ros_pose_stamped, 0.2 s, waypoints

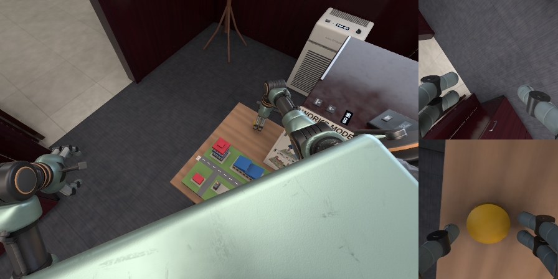R 496 -457 30, 0 0 -100, -70 71 0, 65, tips 0 -41 145, 12 40 147, -12 40 147. L 426 265 305, 46 0 -89, -88 16 -45, 66, tips 0 42 145, 12 -41 147, -12 -41 147. Base. Camera 112 -25 830, 43 -18 -89, -38 -92 0
right_pose: {position: {x: 0.4957, y: -0.4571, z: 0.0300}, orientation: {x: -0.381, y: 0.925, z: 0.001, w: 0.001}}
right_gripper: {position: 0.0646}
right_thumb: {thumb_x: 0.0000, thumb_y: -0.0414, thumb_z: 0.1455}
right_index: {index_x: 0.0115, index_y: 0.0403, index_z: 0.1468}
right_middle: {middle_x: -0.0115, middle_y: 0.0403, middle_z: 0.1467}
left_pose: {position: {x: 0.4261, y: 0.2653, z: 0.3050}, orientation: {x: -0.630, y: 0.741, z: -0.151, w: 0.179}}
left_gripper: {position: 0.0655}
left_thumb: {thumb_x: 0.0000, thumb_y: 0.0419, thumb_z: 0.1452}
left_index: {index_x: 0.0115, index_y: -0.0408, index_z: 0.1466}
left_middle: {middle_x: -0.0115, middle_y: -0.0408, middle_z: 0.1466}
base: {forward: 0.0000, left: 0.0000, turn_left: 0.000}

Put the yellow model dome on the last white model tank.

right_pose: {position: {x: 0.4964, y: -0.4572, z: 0.0163}, orientation: {x: -0.386, y: 0.922, z: 0.004, w: 0.000}}
right_gripper: {position: 0.0453}
right_thumb: {thumb_x: 0.0000, thumb_y: -0.0329, thumb_z: 0.1455}
right_index: {index_x: 0.0115, index_y: 0.0325, index_z: 0.1468}
right_middle: {middle_x: -0.0115, middle_y: 0.0326, middle_z: 0.1467}
left_pose: {position: {x: 0.4259, y: 0.2656, z: 0.3050}, orientation: {x: -0.630, y: 0.741, z: -0.151, w: 0.179}}
left_gripper: {position: 0.0665}
left_thumb: {thumb_x: 0.0000, thumb_y: 0.0426, thumb_z: 0.1452}
left_index: {index_x: 0.0115, index_y: -0.0416, index_z: 0.1466}
left_middle: {middle_x: -0.0115, middle_y: -0.0403, middle_z: 0.1465}
base: {forward: -0.0006, left: 0.0005, turn_left: 0.000}
